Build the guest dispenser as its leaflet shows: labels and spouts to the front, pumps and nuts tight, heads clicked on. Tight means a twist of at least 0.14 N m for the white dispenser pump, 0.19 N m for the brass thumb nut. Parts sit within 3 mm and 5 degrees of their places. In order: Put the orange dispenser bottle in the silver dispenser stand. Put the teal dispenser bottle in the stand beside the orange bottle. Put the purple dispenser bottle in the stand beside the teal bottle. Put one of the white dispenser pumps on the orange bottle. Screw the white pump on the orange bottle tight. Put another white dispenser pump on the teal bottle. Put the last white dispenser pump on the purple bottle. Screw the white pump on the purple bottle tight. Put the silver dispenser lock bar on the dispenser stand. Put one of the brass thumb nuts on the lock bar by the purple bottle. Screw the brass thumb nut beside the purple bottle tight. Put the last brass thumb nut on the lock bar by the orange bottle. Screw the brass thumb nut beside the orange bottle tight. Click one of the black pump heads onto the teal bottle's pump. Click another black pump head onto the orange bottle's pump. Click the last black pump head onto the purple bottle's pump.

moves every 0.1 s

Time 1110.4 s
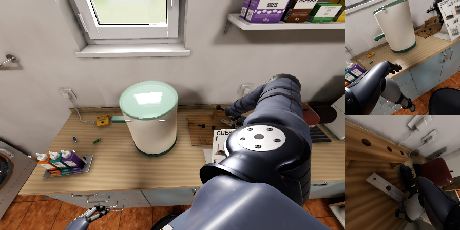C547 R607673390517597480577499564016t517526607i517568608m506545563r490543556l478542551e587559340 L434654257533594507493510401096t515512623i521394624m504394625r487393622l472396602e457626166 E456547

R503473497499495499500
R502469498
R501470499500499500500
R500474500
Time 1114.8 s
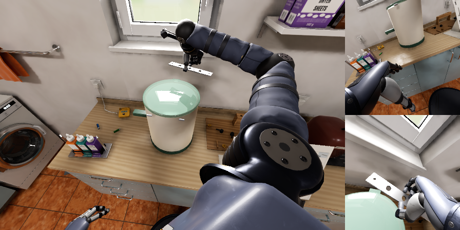C547 R520580409498600502550499586016t517526607i517568608m506545563r490543556l478542551e581547345 L434654257533594507493510401096t515512623i521394624m504394625r487393622l472396602e456626167 E456547

R499499499 B500500572
L500500499 B500500575
B500500576
B500500575
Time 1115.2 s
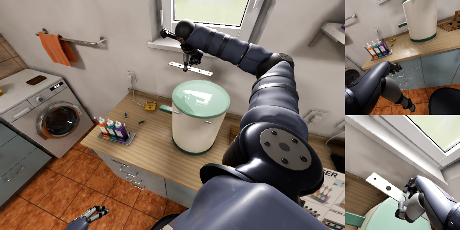C547 R520580409499600502550499586016t517526607i517568608m506545563r490543556l478542551e581547345 L434654257533594507493510401096t515512623i521394624m504394625r487393622l472396602e456626167 E456547

B500500571
B500500566
B500500558
B500500549
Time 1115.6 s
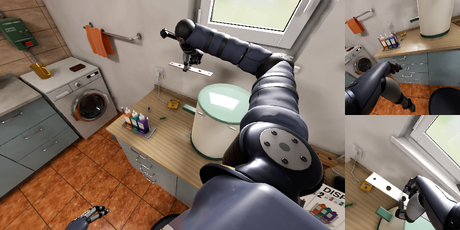C547 R520580409499600502550499586016t517526607i517568608m506545563r490543556l478542551e580547346 L434654257533594507493510401096t515512623i521394624m504394625r487393622l472396602e457626167 E456547

B500500539
R502500500 B500500528
B500500515
R503500500t499510496 L501500501
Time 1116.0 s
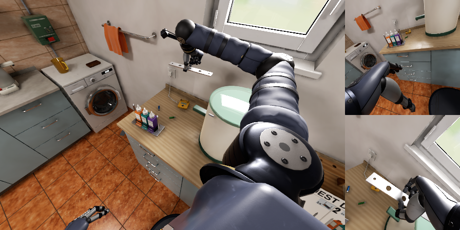C547 R520580409499600502550499586016t517526607i517568608m506545563r490543556l478542551e578547347 L434654257533594507493510401096t515512623i521394624m504394625r487393622l472396602e458626166 E456547

hold
hold
hold
hold
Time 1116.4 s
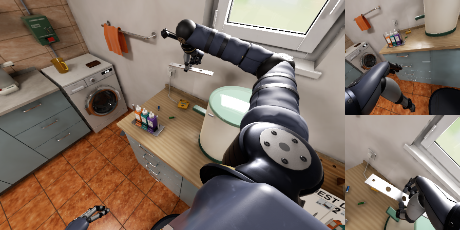C547 R521580409498600502550499586016t516526607i517568608m506545563r490543556l478542551e578547347 L434654257533594507493510401096t515512623i521394624m504394625r487393622l472396602e457626166 E456547

R490507501
R481517502
R471526504
R463532504
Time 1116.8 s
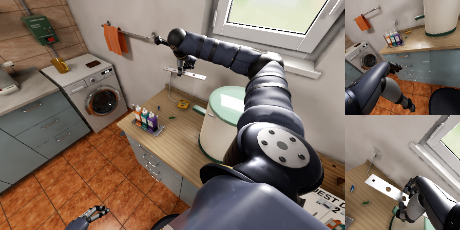C547 R511588411499600502550499586016t516526607i517568608m506545563r490543556l478542551e572549350 L434654257533594507493510401096t515512623i521394624m504394625r487393622l472396602e457626166 E456547

R455538503500500501500
R450542502
R448543501500501501500
R448543499e453514509
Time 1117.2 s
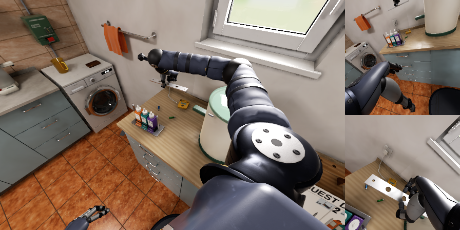C547 R489607411497600501551500586016t516526607i517568608m506545563r490543556l478542551e555555356 L434654257533594507493510401096t515512623i521394624m504394625r487393622l472396602e458626166 E456547

R449542497e451515506
R449542496e449518502
R449543495501500501500e450521497
R451541494e450521493
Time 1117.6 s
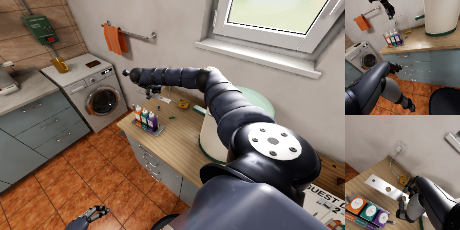C547 R470624410497600501551500586016t516526607i517568608m506545563r490543556l478542551e532563357 L434654257533594507493510401096t515512623i521394624m504394625r487393622l472396602e458626166 E456547

R458537494e454519490
R466532494
R477525495501500501500
R486518497
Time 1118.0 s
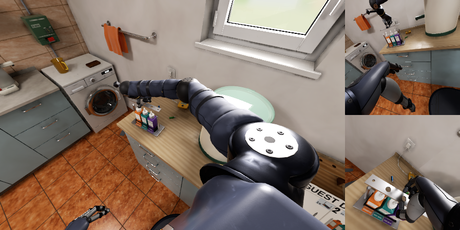C547 R454640408496600502551500586016t516526607i517568608m506545563r490543556l478542551e515571352 L434655257533594507493510401096t515512623i521394624m504394625r487393622l472396602e458626166 E456547

R494508499
R499502500
hold
Rt502510497
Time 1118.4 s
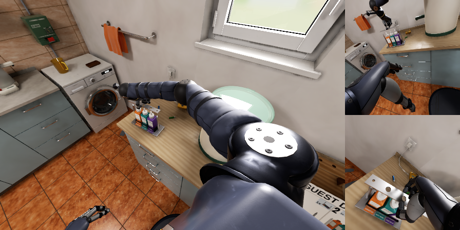C547 R453641407496600502551500586016t516526607i517568608m506545563r490543556l478542551e512572351 L434654257533594507493510401096t515512623i521394624m504394625r487393622l472396602e457626166 E456547

hold
hold
hold
R500503499501502500500
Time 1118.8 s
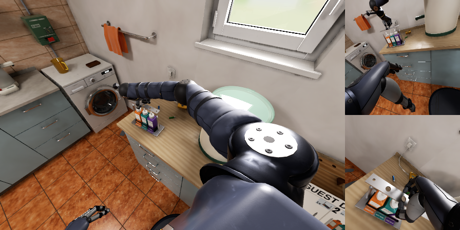C547 R453641408496600502552500586016t517525607i517567608m506545563r490543556l478542551e513572351 L434654257533594507493510401096t515512623i521394624m504394625r487393622l472396602e458626166 E456547

R500507498501503500500
R499509498501503500500
R499507499
hold
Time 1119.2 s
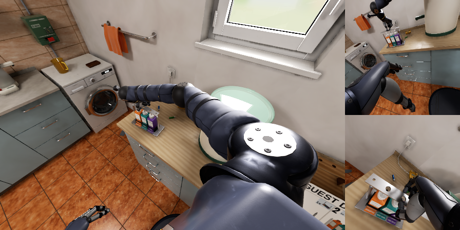C547 R452644407496600504555499584016t517525608i517567608m506545563r490543556l478542551e511574350 L434654257533594507493510401096t515512623i521394624m504394625r487393622l472396602e458626166 E456547

hold
hold
hold
R500500500500501500500
hold
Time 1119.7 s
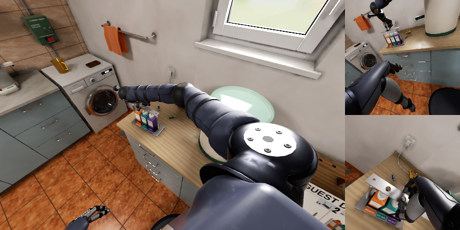C547 R452645407496600504555499583016t517525608i517567608m506545563r490543556l478542551e510574350 L434654257533594507493510401096t515512623i521394624m504394625r487393622l472396602e458626166 E456547

hold
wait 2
R501501500499499500500
R500504500499498500500
R500505500499498501500
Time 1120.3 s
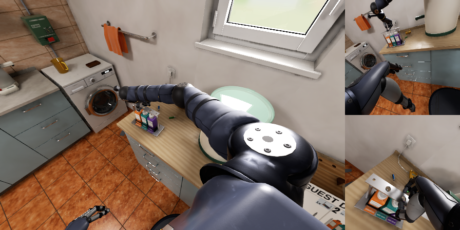C547 R453645407496600503554500584016t517525608i517567608m506545563r490543556l478542551e510575350 L434654257533594507493510401096t515512623i521394624m504394625r487393622l472396602e458626166 E456547

R500505500499498501500
R501504500
R500504500
R500504500
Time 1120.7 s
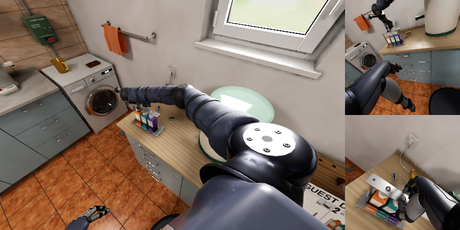C547 R453648407495600502553501585016t517525608i517567608m506545563r490543556l478542551e511576349 L434654257533594507493510401096t515512623i521394624m504394625r487393622l472396602e457626166 E456547

R500503500
R500503500
R500503500t500511495i502491496
R500503499
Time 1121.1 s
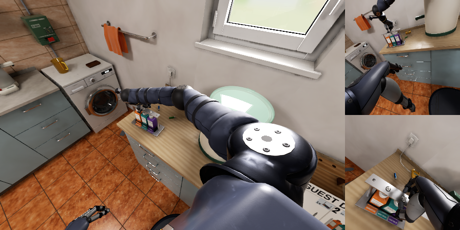C547 R453649407495600502553501585016t517525608i517567608m506545563r490543556l478542551e510576349 L434654257533594507493510401096t515512623i521394624m504394625r487393622l472396602e458626166 E456547

R500503499
R500503500
R500503500
R500503500
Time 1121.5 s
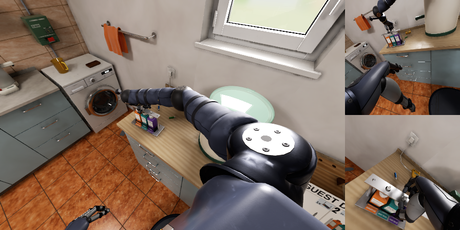C547 R453651407495600502553501585016t517525607i518568608m506545563r490543556l478542551e510577348 L434654257533594507493510401096t515512623i521394624m504394625r487393622l472396602e458626166 E456547

R500503500
R500503500
R500503500
R500502500
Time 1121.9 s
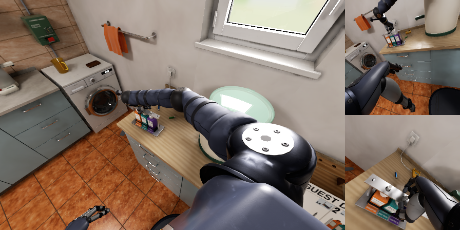C547 R453652407495600502553501585016t517525607i518568608m506545563r490543556l478542551e509578348 L434654257533594507493510401096t515512623i521394624m504394625r487393622l472396602e458626166 E456547

R500502500
hold
R500500500
hold
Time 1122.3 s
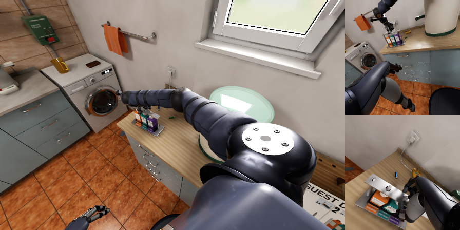C547 R453653407495600502553501585016t517525607i518568608m506545563r490543556l478542551e509578348 L434654257533594507493510401096t515512623i521394624m504394625r487393622l472396602e458626166 E456547

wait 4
R499500500t501509497i501492497
Rt500504499i500496499
Rt500499500i500501500
Rt500498500i500502500
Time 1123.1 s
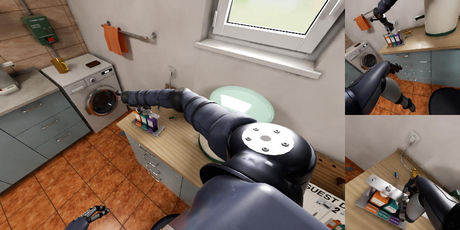C547 R452653407495600502553501585016t517525607i518568608m506545563r490543556l478542551e509578348 L434654257533594507493510401096t515512623i521394624m504394625r487393622l472396602e457626166 E456547

Rt500496500i500504500
R500500499t500495500i500505500
Ri499504500m500498503r500498503l501498502
Rm500499505r501497504l500499502
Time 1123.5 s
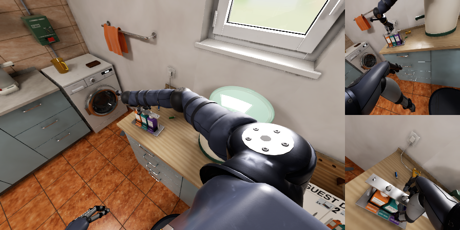C547 R452653407495600502553501585023t517520607i517573608m506545563r490542557l478542551e509578348 L434654257533594507493510401096t515512623i521394624m504394625r487393622l472396602e458626166 E456547

Rm500499510r500498506l500499504
Rt500500499l500499503
Rm500500507l501498504
Rm500501505r500500502l501499503
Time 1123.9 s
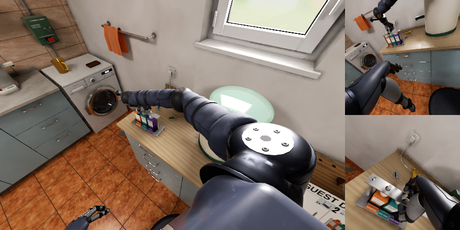C547 R452653407495600502553501585023t517520606i517574608m506543574r490540563l478539557e509578348 L434654257533594507493510401096t515512623i521394624m504394625r487393622l472396602e457626167 E456547

Rm500501504r500500502l501499503
R500500501r500500502
R500492501r500500502l500500502
R500482501l500500501
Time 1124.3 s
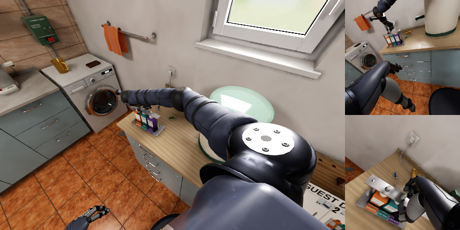C547 R452650407495600502553501585024t517520606i517574608m506544577r490540565l478539559e510578348 L434654257533594507493510401096t515512623i521394624m504394625r487393622l472396602e458626166 E456547

R505472502499499500500
R513466503499498499500m500500498
R522459505499496499500
R530453507498495499500m500499498e540475515
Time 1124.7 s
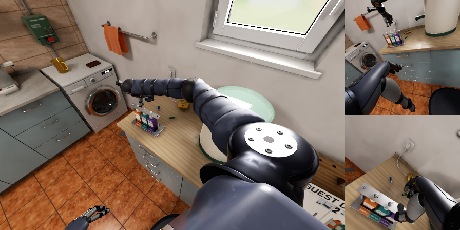C547 R458637408496600501550501587024t517520606i517574608m506544575r490540566l478539559e520571353 L434654257533594507493510401096t515512623i521394624m504394625r487393622l472396602e458626166 E456547

R535449508498494499500e544471513
R538448507498494499500
R539448506498493499500
R540448505499493499500
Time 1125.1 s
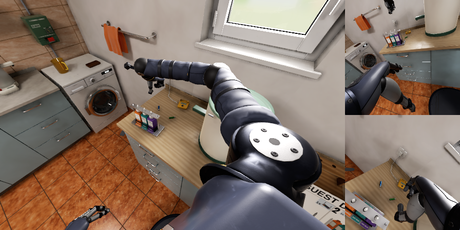C547 R476611412497600499540502592023t517520606i517574608m506543574r490540566l478539559e539560357 L434655257533594507493510401096t515512623i521394624m504394625r487393622l472396602e458626166 E456547

R541448504500494500500
R541449502500494500500
R538452500500494500500
R534457499501494500500e534484492
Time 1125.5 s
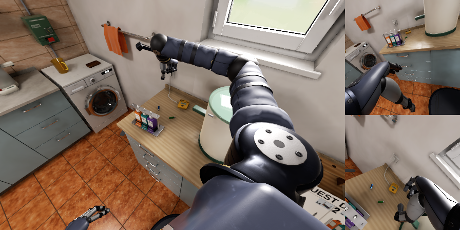C547 R493590412497600499531502595023t517520606i517574608m506543574r490540566l478539559e558552355 L434655257533594507493510401096t515512623i521394624m504394625r487393622l472396602e457626166 E456547

R528466499501496500500e526487491
R520474498500498500500
R511485498500499500500
hold
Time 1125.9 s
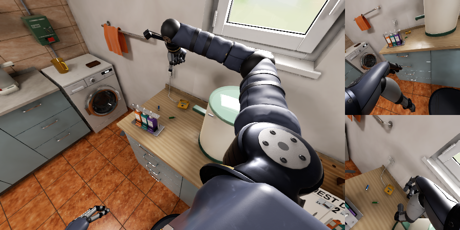C547 R500580412497600500528501596023t517520606i517574608m506543574r490540566l478539559e566548353 L434654257533594507493510401096t515512623i521394624m504394625r487393622l472396602e457626166 E456547

R500499501
hold
R500500500
B500500495
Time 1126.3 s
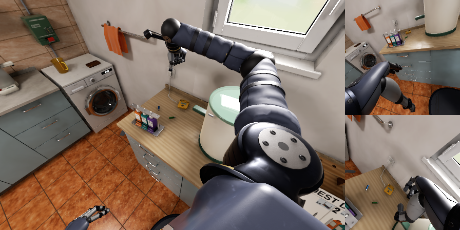C547 R501580412497600500528501596023t517520606i517574608m506543574r490540566l478539559e567548352 L434654257533594507493510401096t515512623i521394624m504394625r487393622l472396602e458626166 E456547

B500500485
B500500472
R502500500 B500500461
B500500450
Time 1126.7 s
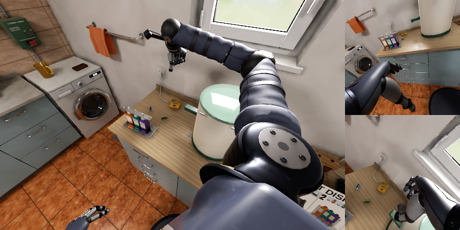C547 R501580412497600500528501596023t517520606i517574608m506543574r490540566l478539559e567548352 L434654257533594507493510401096t515512623i521394624m504394625r487393622l472396602e458626166 E456547

R503500500 L501500501 B500500441
L501500501 B500500434
B500500429
B500500425
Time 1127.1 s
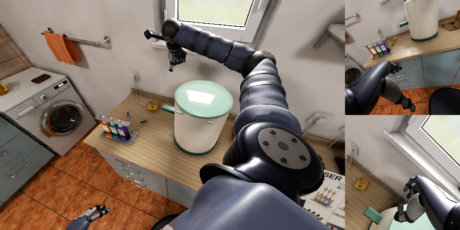C547 R501580412497600500528501596023t517520606i517574608m506543574r490540566l478539559e563548354 L434654257533594507493510401096t515512623i521394624m504394625r487393622l472396602e459626165 E456547

R501500500 B500500424
B500500425
B500500427
B500500432
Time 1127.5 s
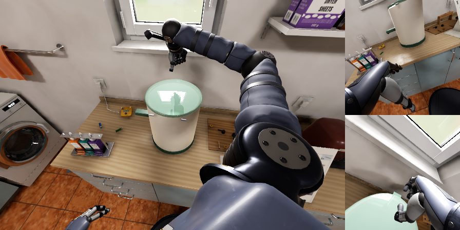C547 R501580412497600500528501596023t517520606i517574608m506543574r490540566l478539559e567548352 L434654257533594507493510401096t515512623i521394624m504394625r487393622l472396602e457626166 E456547

R499499499 B500500439
B500500447
B500500457
R498500500 B500500468
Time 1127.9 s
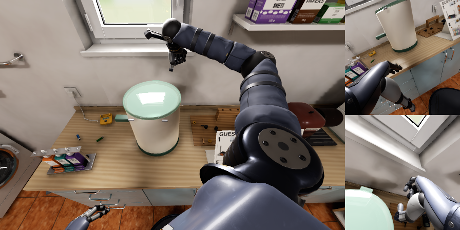C547 R501580412497600500528501596023t517520606i517574608m506543574r490540566l478539559e565548353 L434654258533594507493510401096t515512623i521394624m504394625r487393622l472396602e458626166 E456547

L499500499 B500500480
R498500499
R497499499 L499500499
hold
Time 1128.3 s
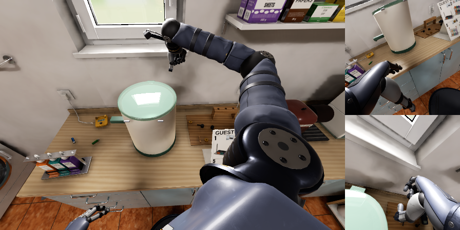C547 R501580412497600500528501596023t517520606i517574608m506543574r490540566l478539559e566548352 L434654257533594507493510401096t515512623i521394624m504394625r487393622l472396602e457626166 E456547

hold
hold
hold
hold
